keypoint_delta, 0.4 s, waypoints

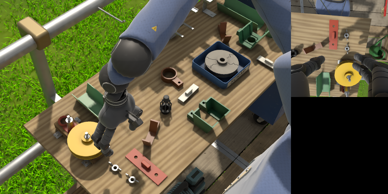R -76 931 585, -1 100 0, -70 -1 -72, 85, tips 0 -55 177, 15 53 178, -15 51 178. Camera 1066, 0 79 62, 100 0 0

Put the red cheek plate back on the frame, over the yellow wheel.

R528502490491500489512501511t500508500i500492500m500492500
